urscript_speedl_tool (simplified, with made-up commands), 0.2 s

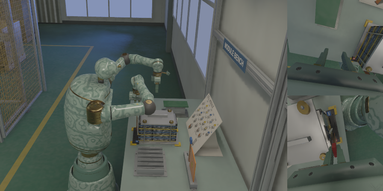R -26 947 1790, -1 100 -1, -100 -1 1, 11. L 121 908 2032, 0 100 0, -1 0 -100, 44. Base. Camera 1155, 1 43 90, 100 -2 0

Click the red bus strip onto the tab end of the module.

right: speedl(in_tool([-0.005, -0.006, 0.010, 0.00, 0.00, 0.00]), a=5)
right: rq_move(252)
left: speedl(in_tool([0.000, 0.000, 0.000, 0.00, 0.00, 0.00]), a=5)
left: rq_move(153)
set_base([0.000, 0.000, 0.00])
